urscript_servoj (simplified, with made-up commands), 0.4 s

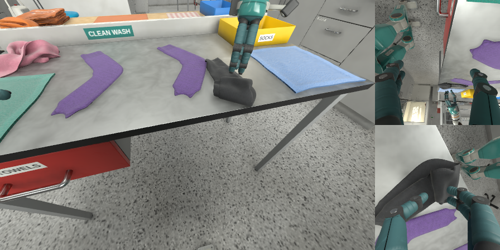R joints 97 55 -109 78 124 -68 -119, 483 -237 869, -24 13 -96, -81 52 27, 37, tips 0 -28 145, 12 26 146, -12 26 147. L joints -59 140 34 109 -12 34 -14, 362 240 902, 0 -58 -81, 100 0 0, 126, tips 0 75 145, 12 -74 147, -12 -74 147. Torso joints 482. Base. Head -15 50. Camera 182 -20 1033, 62 -17 -77, -26 -97 0
right: servoj([1.6995, 0.9648, -1.9016, 1.3571, 2.1578, -1.1890, -2.0696])
right: rq_move(181)
right: set_thumb([0.000, -0.028, 0.145])
right: set_index([0.012, 0.026, 0.146])
right: set_middle([-0.012, 0.026, 0.147])
left: servoj([-1.0334, 2.4348, 0.5994, 1.9031, -0.2173, 0.5853, -0.2368])
left: rq_move(0)
left: set_thumb([0.000, 0.075, 0.145])
left: set_index([0.012, -0.074, 0.147])
left: set_middle([-0.012, -0.074, 0.147])
set_torso([0.482])
set_base([0.000, 0.000, 0.0000])
set_head([-0.2604, 0.8726])

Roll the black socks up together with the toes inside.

right: servoj([1.8372, 1.0244, -2.0434, 1.6734, 1.9577, -0.9738, -1.7206])
right: rq_move(179)
right: set_index([0.012, 0.027, 0.146])
right: set_middle([-0.012, 0.027, 0.147])
left: servoj([-1.0414, 2.4384, 0.6023, 1.8987, -0.2144, 0.5859, -0.2396])
set_base([0.000, 0.000, 0.0001])
set_head([-0.2604, 0.8711])
